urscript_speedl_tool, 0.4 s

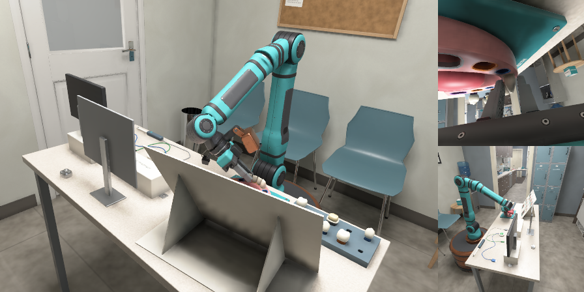R 134 511 881, 75 65 -13, 17 0 98, 21. Base. Camera 569, 3 42 91, 100 -7 0

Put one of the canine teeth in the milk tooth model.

speedl(in_tool([-0.009, 0.001, -0.007, 0.00, 0.00, 0.00]), a=5)
rq_move(194)
set_base([0.000, 0.000, 0.000])
